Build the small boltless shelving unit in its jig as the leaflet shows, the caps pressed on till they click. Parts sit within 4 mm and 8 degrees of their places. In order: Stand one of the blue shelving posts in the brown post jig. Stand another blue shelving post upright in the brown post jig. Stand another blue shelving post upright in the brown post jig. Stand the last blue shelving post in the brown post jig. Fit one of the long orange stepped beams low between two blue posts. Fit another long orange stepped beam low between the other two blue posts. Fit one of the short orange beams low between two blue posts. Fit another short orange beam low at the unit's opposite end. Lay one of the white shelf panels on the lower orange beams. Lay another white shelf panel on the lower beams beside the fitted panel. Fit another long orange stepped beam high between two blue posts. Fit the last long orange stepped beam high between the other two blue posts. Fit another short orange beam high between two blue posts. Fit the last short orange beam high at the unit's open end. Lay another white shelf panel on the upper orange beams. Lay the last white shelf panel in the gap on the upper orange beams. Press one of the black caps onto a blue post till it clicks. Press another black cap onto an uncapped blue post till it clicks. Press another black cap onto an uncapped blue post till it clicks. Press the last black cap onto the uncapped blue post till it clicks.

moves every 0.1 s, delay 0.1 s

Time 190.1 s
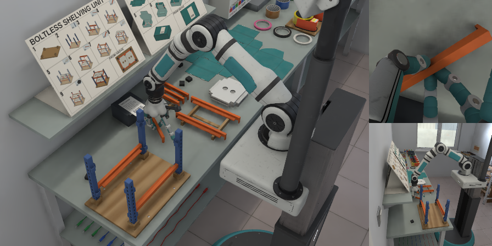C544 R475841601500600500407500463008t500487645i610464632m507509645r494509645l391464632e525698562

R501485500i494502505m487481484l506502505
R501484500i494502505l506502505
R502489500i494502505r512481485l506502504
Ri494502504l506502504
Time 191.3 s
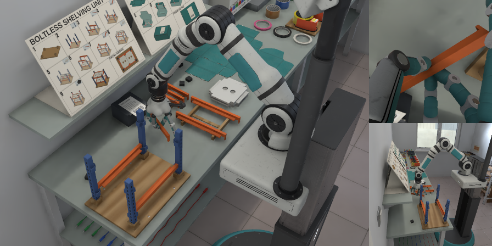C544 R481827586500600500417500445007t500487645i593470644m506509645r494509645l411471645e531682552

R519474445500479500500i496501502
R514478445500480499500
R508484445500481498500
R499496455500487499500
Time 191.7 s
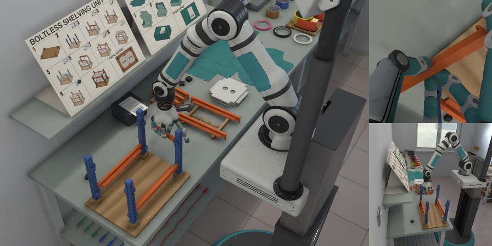C544 R487818562501600501437501422007t500488645i589471645m506509645r494509645l411471645e537670537

R493507469499493499500
R494509484
Rr510480485
hold
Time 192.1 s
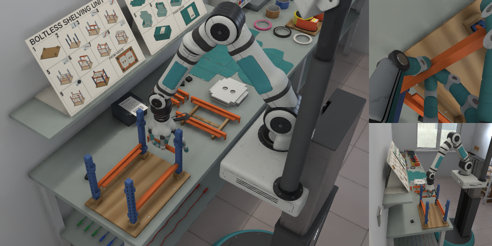C544 R485821553502600501442502418007t500487645i589471645m506509645r494509645l411471645e534671534

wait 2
Rm490480484
hold
R501499501
hold
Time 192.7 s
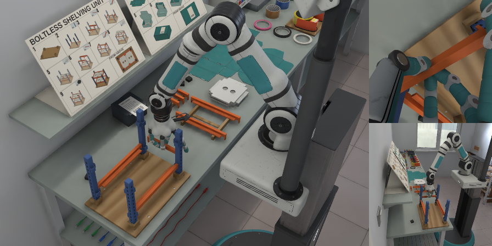C544 R485821553502600500442501419007t500487645i589471645m506509645r494509645l411471645e534671534

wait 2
R501500498501499501500
R500500496501498501500
R499499495501497500500
R499499496501495500500m491479485r509480485
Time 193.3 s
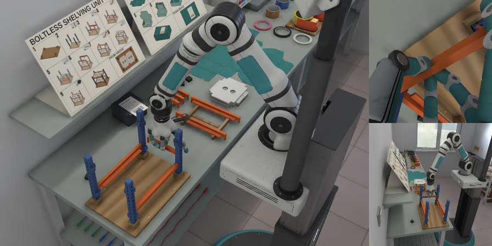C544 R485821552501600501443502418007t500487645i589471645m506509645r494509645l411471645e534671533

R498499497500495500500
R498499497500496500500
R497499498
R497499497500501500500
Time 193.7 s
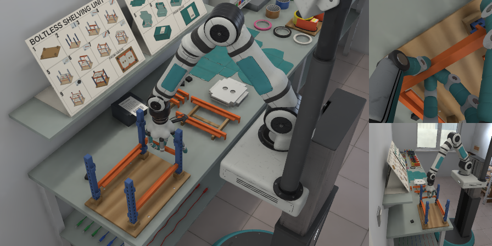C544 R483821551501600502448502414007t500487645i589471645m507509645r494509645l411471645e533671532

R497499496500504500500
R498499496500505500500
R499500496500505500500
R500500497500504501500
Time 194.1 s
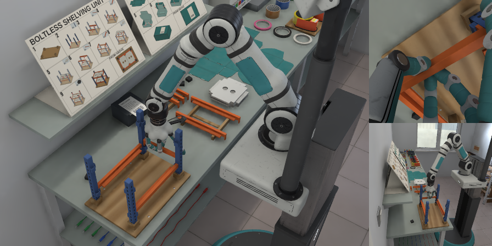C544 R482821549502600502445503416007t500487645i589471645m507509645r494509645l411471645e533672531

R501502499r508479486
R502504500499501500500
R502505500
R501505500500500500500
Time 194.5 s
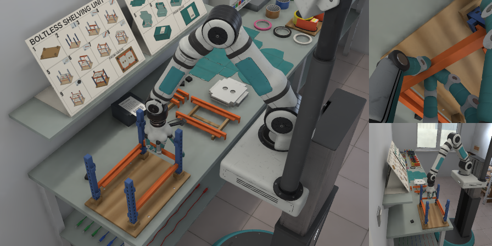C544 R481823548501600502442502419007t500487645i589471645m506509645r494509645l411471645e531673531

R501505500
R501505500
R502504501
R502504501
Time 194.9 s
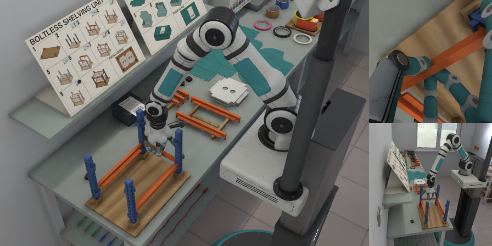C544 R481825548501600502442502419007t500487645i589471645m506509645r494509645l411471645e530675532

R502505500
R501505500
Rm492479485
R502499500
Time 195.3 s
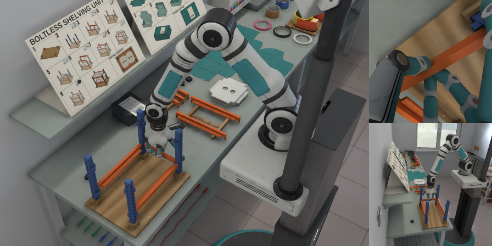C544 R481827548501600502442502419007t500487645i589471645m506509645r494509645l411471645e528676532

R501499500
hold
hold
hold
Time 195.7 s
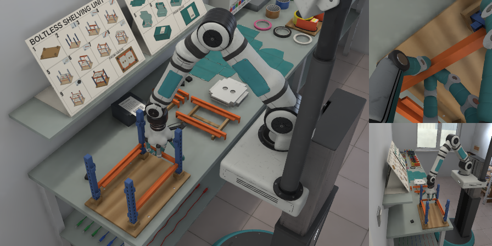C544 R481827548501600502442502419007t500487645i589471645m507509645r494509645l411471645e529676532

hold
Rt500520487m493485490r507485490
Rt500507496m498494497r502494497
Rt500499500m501500500r499500500
hold
Rm501501500r499501500
